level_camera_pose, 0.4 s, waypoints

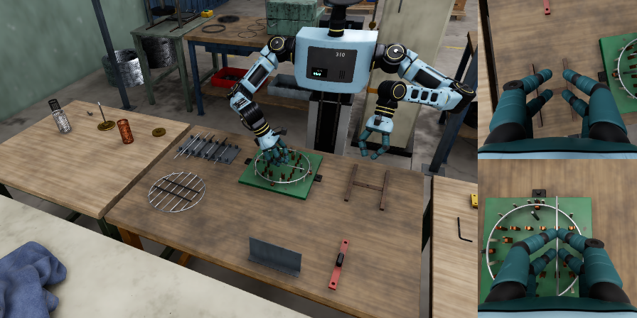R 120 783 980, 49 84 -23, -41 0 -91, 0, tips 19 -7 130, 19 6 130, -19 8 131, -19 -9 131. L 412 707 902, -30 85 -43, -82 0 57, 14, tips 19 15 131, 19 -15 131, -19 -15 131, -19 15 131. Base. Camera 871, -3 61 79, 100 6 0
R530696495549584477459500409000t500500500i500500500m500500500r500500500 L603677475470585457418500557014t500500500i500500500m500500500r500500500 B500500500

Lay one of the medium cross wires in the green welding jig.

R530698495t500502499i500497498m500495497r500506498 Lr500499500
